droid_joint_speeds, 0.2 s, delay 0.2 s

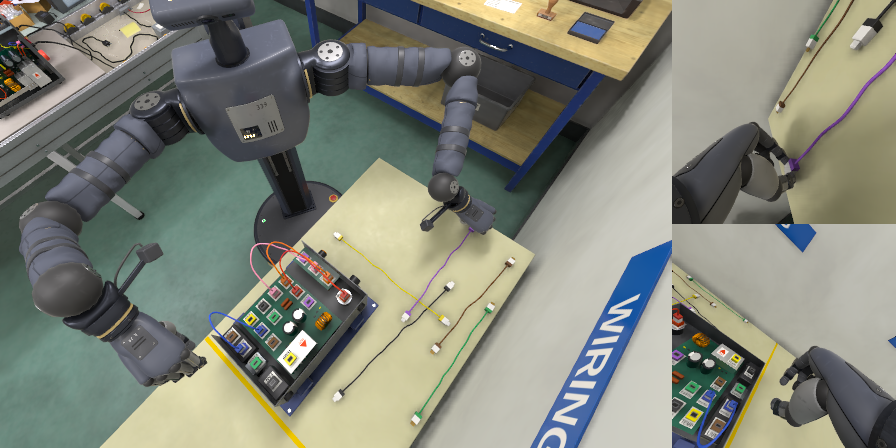R joints 94 46 -68 84 84 -73 8, 640 -214 288, 8 3 -100, 86 51 8, 11, tips 15 28 125, 15 65 125, 6 43 74, -10 40 66, -21 39 59. L joints 83 74 -106 106 34 -75 71, 496 506 7, -16 38 -91, -87 -49 -5, 4, tips 14 -32 124, 16 -58 126, 6 -44 68, -10 -40 60, -21 -40 55. Torso joints 647. Base. Camera 762 62 862, -44 6 -90, 30 95 -8

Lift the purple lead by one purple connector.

[0.03, -0.02, 0.02, -0.04, 0.01, -0.04, -0.02, 0.89, 0.000, 0.000, 0.000, 0.000, 0.000, 0.000, 0.000, 0.000, 0.000, 0.000, 0.000, 0.000, 0.000, 0.000, 0.000, 0.00, 0.00, 0.00, 0.00, 0.00, 0.00, 0.00, 1.00, 0.000, 0.000, 0.000, 0.000, 0.000, 0.000, 0.000, -0.001, -0.009, 0.000, 0.000, 0.000, -0.001, -0.003, -0.006, 0.000, 0.000, 0.000, 0.00]
